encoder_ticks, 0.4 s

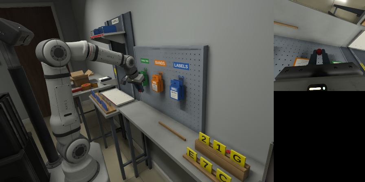R joints -25 1 112 4 43 -6, 499 219 209, 36 22 -91, -48 88 2, 17. Torso joints 330. Base. Camera 170 -624 543, 32 88 -35, 92 -38 -13
1761,2054,3324,2094,2535,1983,17,330,0,0,2048

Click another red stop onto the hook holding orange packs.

1790,2061,3182,1971,2669,2235,0,330,0,0,2048
